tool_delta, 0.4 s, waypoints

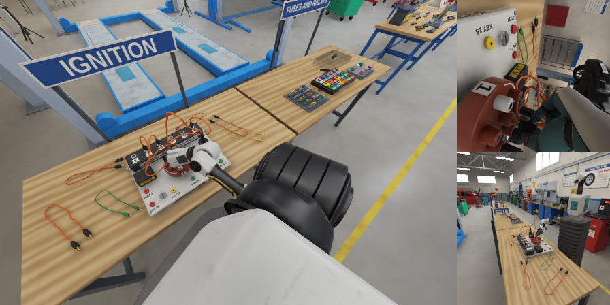R -254 584 391, -52 52 68, -80 0 -60, 4, tips 17 34 125, 16 60 125, 7 45 62, -10 43 55, -22 42 50. Base. Head -52 55. Camera 736, 0 82 57, 100 0 0

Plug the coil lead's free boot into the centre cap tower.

R503500501500500500496t500524491i504478491m500500500r500500500l500500500 B500500500
